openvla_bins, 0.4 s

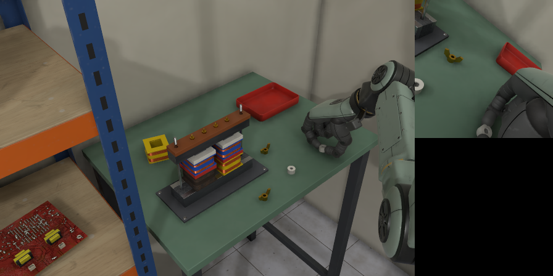R 280 29 982, 5 79 61, -61 -46 64, 5, tips 23 38 128, 24 70 131, 8 54 75, -13 52 68. Base. Camera 1440, -6 -79 -61

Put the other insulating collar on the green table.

128 129 129 128 128 128 16 128 125 129 127 133 129 128 128 128 128 128 128 128 128 128
